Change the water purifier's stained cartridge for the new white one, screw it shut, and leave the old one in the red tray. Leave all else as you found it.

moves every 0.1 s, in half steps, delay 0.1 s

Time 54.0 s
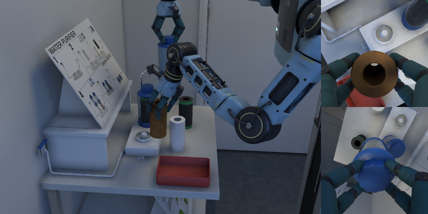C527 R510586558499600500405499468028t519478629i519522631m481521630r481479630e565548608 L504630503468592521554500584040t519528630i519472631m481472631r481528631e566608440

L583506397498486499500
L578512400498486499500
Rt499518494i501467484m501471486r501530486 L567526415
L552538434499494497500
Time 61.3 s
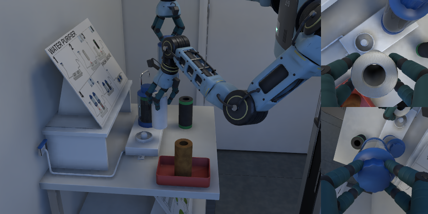C527 R510586558499600500405499468028t519478630i519522630m481520630r481478630e565548608 L500631523476595521565500576038t519527630i519473631m481472631r481527631e560602454

Ri501468483m501471486r501531485 L448538506
Ri501468483m501471486r501531485 L476540500
Ri501468483m501471486r501531485 L492528497
Ri501468483m501471486r501531485
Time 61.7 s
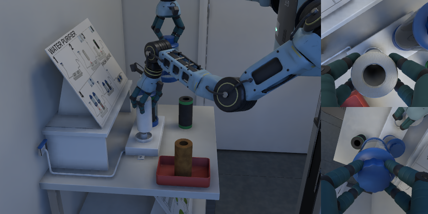C527 R510586558499600500405499468028t519478630i519522630m481520630r481478630e565548608 L488637524475595520561499579038t519527630i519473631m481472631r481527631e555596459

Ri501468483m501471486r501531485
Ri501468484m501471486r501531485
Ri501468484m501472486r501531485
Ri501468483m501472486r501531485
Ri501468483m501471486r501531485 L504502498
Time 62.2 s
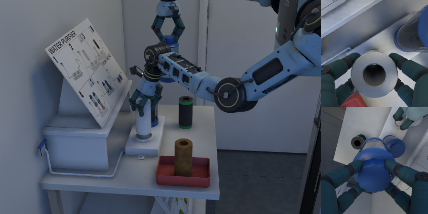C527 R510586558499600500405499468028t519478630i519522630m481520630r481478630e565548608 L488638524474594520561499580038t519527630i519473631m481472631r481527631e555597459

Ri501468483m501471486r501531485 L504506498
Ri501468484m501471486r501531485 L502510497
Ri501468484m501472486r501531485 L502512497
Ri501468483m501472486r501531485 L501512498
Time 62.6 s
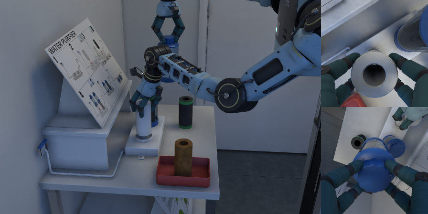C527 R510586558499600500405499468028t519478630i519522630m481520630r481478630e565548608 L488640524474594520561499580038t519527630i519473631m481472631r481527631e556597459

Ri501468483m501472486r501531485 L503512499
Ri501468483m501471486r501531485 L503512499
Ri501468484m501471486r501531485 L504512498
Ri501468484m501472486r501531485 L502512497
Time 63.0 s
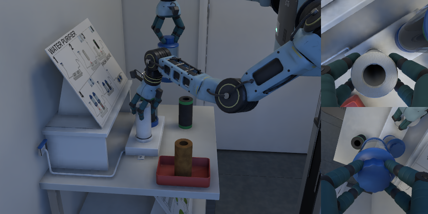C527 R510586558499600500405499468028t519478630i519522630m481520630r481478630e565548608 L488642524474594520561500580038t519527630i519473631m481472631r481527631e556597459

Ri501468483m501472486r501531485 L502512497
Ri501468484m501472487r501531485 L502514497
Ri501468484m501472487r501531485 L504514498
Ri501468484m501471487r501531485 L504512498
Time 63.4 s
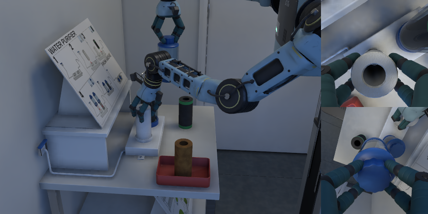C527 R510586558499600500405499468028t519478630i519522630m481520630r481478630e565548608 L488644524474594520561499580038t519527630i519473631m481472631r481527631e556597459

Ri501468484m501471486r501531485 L501508498
Ri501468484m501472486r501531485 L502506497
Ri501468484m501471486r501531485 L502506497
Ri501468484m501471487r501531485 L502498497
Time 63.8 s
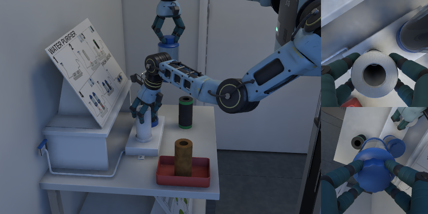C527 R510586558499600500405499468028t519478630i519522630m481520630r481478630e565548608 L488646524474594520561500579038t519527630i519473631m481473631r481527631e557597459

Ri501468484m501471487r501531485
Ri501468484m501471486r501531485
Ri501468484m501471486r501531485
Ri501468484m501471486r501531485
Ri501468484m501471486r501531485
Ri501468484m501471486r501531485 Lt500495499i500508498m500508498r500492498
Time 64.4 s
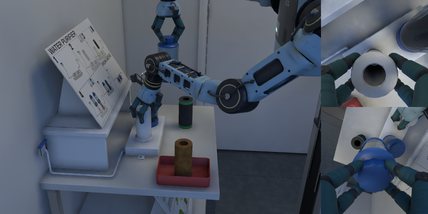C527 R510586558499600500405499468028t519478630i519522630m481520630r481478630e565548608 L488646524474594520561500580038t519527630i519473631m481473631r481527631e557597459

Ri501468484m501471486r501531485 Lt500501500i500499500m500501500r500501500
Ri501468484m501471486r501531485 L501500498502502501500t500502500i500498500m500498500r500502500
Ri501468484m501471486r501531485 Lt500504500i500496500m500496500r500504500
Ri501468484m501471486r501531485 L502484497t500510500i500490500m500489500r500510500
Ri501468484m501471486r501531485 L502456497t500516500i500485500m500484500r500516500
Ri501468484m501471486r501531485 L505428493t500511500i500488500m500488500r500512500
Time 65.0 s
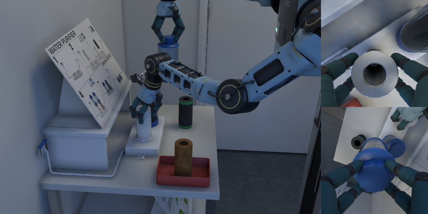C527 R510586558499600500405499468028t519478630i519522630m481520630r481478630e565548608 L488645524474594521561499579048t519532631i519468631m481468631r481532631e557598459

Ri501468484m502471486r501531485 L505408489t500505500i500493500m500494500r500506500
Ri501468484m502471486r501531485 L511408469498496499500i500498500
Ri501468484m502471486r501531485 L521422437498488499500
Ri501468484m502471487r501531485 L530444409498480499500
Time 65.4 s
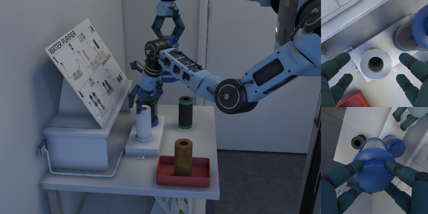C527 R510586558499600500405499468028t519478630i519522630m481520630r481478630e565548608 L488632523474594521561499579070t519543631i519457631m481457631r481543631e555597457

Ri501468484m502471487r501531485 L537462389498476496500
R494496481i501468484m502471486r501531485 L541474380498476496500e526534430
R475498459i501468484m502471486r502531485 L540478377498476496500e528530427
R452498429i501468484m502471486r502531485 L540480377498476496500
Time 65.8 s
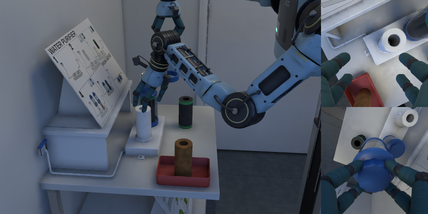C527 R510586557499600500405499468028t519478630i519522630m481520630r481478630e564548608 L494624506472594518551499586070t519543631i519457631m481457631r481543631e559603447

R436498403i501468484m502471486r502531485 L538482376497476498500
R426498389i501468484m502471486r502531485 L538482376497476498500
R425498383i502468484m502471486r502531485 L538480376497476498500
R430504389i502468484m502471486r502531485 L540480377497476498500
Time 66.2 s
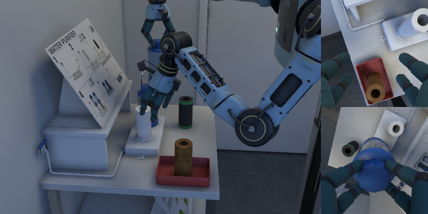C527 R499586544500600500405500468028t519478630i519522630m481520630r481478630e553548595 L500620485470595513538499592070t519543631i519457631m481457631r481543631e566608435

R442512405i502468484m502471486r502531485 L541480380497476498500
R458526430i502468484m502471486r502531485 L538482391498478499500e536504440
R477542460i502468484m502471486r502531485 L532484410498480499500e526496440
R488554482i502468484m502471486r502531485 L523490438498486499500e514492451
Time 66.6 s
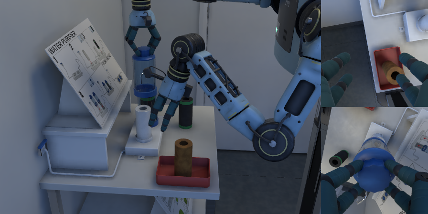C527 R488588527501600500405501468028t519478630i519522630m481520630r481478630e544547577 L506617465469595509526499597070t519543631i519457631m481457631r481543631e574610425

R496560495i502468484m502471486r502531485 L513494467
R501564503i502468484m502471486r502531485
R503566502i502468484m502471486r502531485 L504498498
R503574502i502468484m502471486r502531485
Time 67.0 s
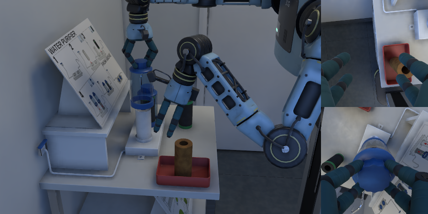C527 R487598524500600500405500468028t519478630i519522630m481520630r481478630e544551575 L509616457469595507520499598070t519543631i519457631m481457631r481543631e576609419

R503584499i502468484m502471486r502531485
R504594501i502468484m502471486r502531485
R504598501i502468484m502471486r502531485
R503590502i502468484m502471486r502531485
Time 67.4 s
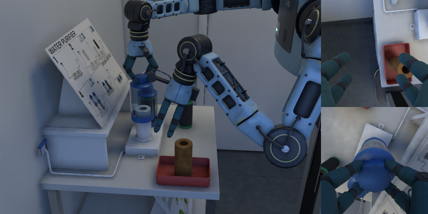C527 R487612524500600500405500468028t519478630i519522630m481520630r481478630e544557575 L509616457469595507520499598070t519543631i519457631m481457631r481543631e576609418

R502572501i502468484m502471486r502531485
R504548501i502468484m502471486r502531485
R504526501i502468484m502471486r502531485
Ri502468484m502471486r502531485
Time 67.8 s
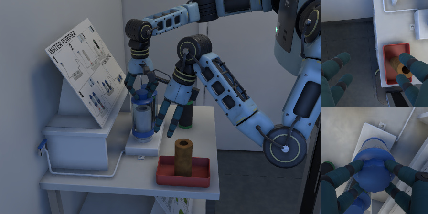C527 R486625525500600500405500468028t519478630i519522630m481520630r481478630e545563574 L509616457469595507520500598070t519543631i519457631m481457631r481543631e576609418

Ri502468484m502471486r502531485
Ri502468484m502471486r502531485
Ri502468484m502471486r502531485
Ri502468484m502471486r502531485
Ri502468484m502471486r502531485
R502496501i502468484m502471486r502531485
R503496502i502468484m502471486r502531485 L503500502
Ri502468484m502471486r502531485
Ri502468484m502471486r502531485
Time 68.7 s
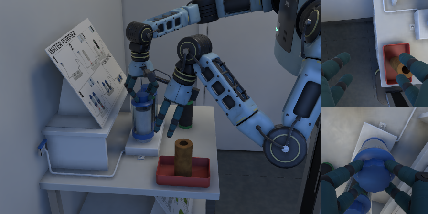C527 R487627525500600500405500468028t519478630i519522630m481520630r481478630e545563574 L509616457469595507520500598070t519543631i519457631m481457631r481543631e576609418

Ri502468484m502471486r502531485 L502498501
R502498501i502468484m502471486r502531485
Ri502468484m502471486r502531485
Ri502468484m502471486r502531485
R502502501i502468484m502471486r502531485
R502506501i502468484m502471486r502531485
R502510501i502468484m502471486r502531485
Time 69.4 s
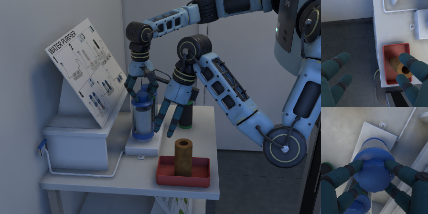C527 R487627525499600500405500468028t519478630i519522630m481520630r481478630e545564574 L509616457469595507520499598070t519543631i519457631m481457631r481543631e576609419

R502510501i502468484m502471486r502531485
R503510502i502468484m502471486r502531485
R504510501i502468484m502471486r502531485
R504510501i502468484m502471486r502531485
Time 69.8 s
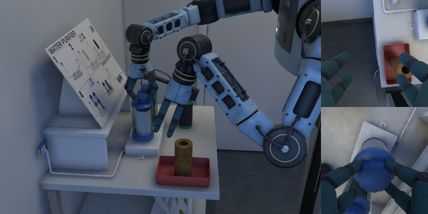C527 R486629525500600500405500468028t519478630i519522630m481520630r481478630e545564574 L509616457469595507520500598070t519543631i519457631m481457631r481543631e576609419

R502498501i502468484m502472487r502531485
Ri502468484m502472487r502531485
Ri502468484m502472487r502531485
Ri502468484m502472487r502531485
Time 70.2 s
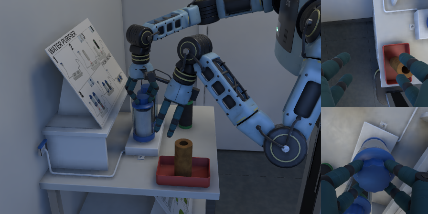C527 R487630525500600500405500468028t519477630i519522630m481520630r481478630e545564574 L509616457469595507520500598070t519543631i519457631m481457631r481543631e576609419

Ri502468484m502472487r502531485
Ri502468484m502472487r502531485
R500498500500510500500i502468484m502472487r502531485
R499498502500532500500i502468484m502472487r502531485
R500500500499564502500i502468484m502472487r502531485
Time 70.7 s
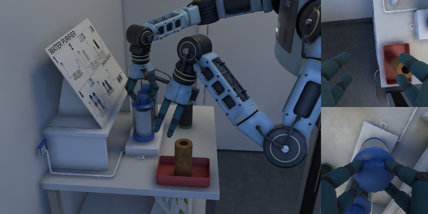C527 R487630525500600500405500469028t519477630i519522630m481520630r481478630e545564574 L509616457469595507520499598070t519543631i519457631m481457631r481543631e576609419

R502500501499600502500i502468484m502472487r502531485
R502500501499628502500i502468484m502472487r502531485
R502500501500644500500i502468484m502472487r502531485
R502500501500648500500i502468484m502472487r502531485
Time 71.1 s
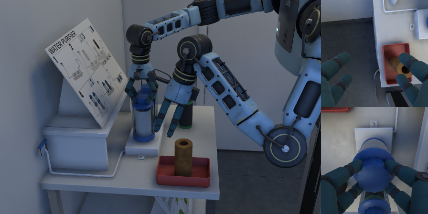C527 R487630525500600500402500519028t519477630i519522630m481520630r481478630e546565574 L509616457469595507520500598070t519543631i519457631m481457631r481543631e576609419

R500500500500648500500i502468484m502472487r502531485
R500500500499648502500i502468484m502472486r502531484
R500500500499648502500i502469484m502472486r502531484
R500500500501650503500i502468484m502472486r502531484
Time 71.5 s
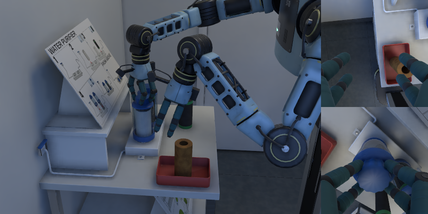C527 R487630525500600500452500588028t519477630i519522630m481520630r481478630e546567573 L509616457469595507520500598070t519543631i519457631m481457631r481543631e576609419

R500500500500650500500i502468484m502472487r502531485
R498500499500650500500i502468484m502472487r502531485
R498500499500648500500i502468484m502472487r502531485e504518491
R498500499500648500500i502468484m502472487r502531485
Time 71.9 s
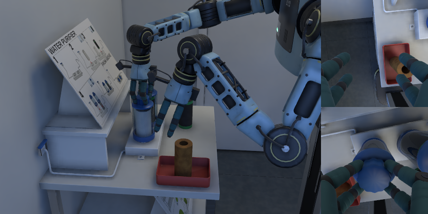C527 R487630525500600500527500596028t519477630i519522630m481520630r481478630e546568573 L509616457469595507520500598070t519543631i519457631m481457631r481543631e576609419

R498500499500648500500i502468483m502472486r502531484
R497500501500650500500i502468484m502472486r502531484
R497500501499650502500i502468484m502472487r502531485
R497500501499650502500i502468484m502471486r502531485
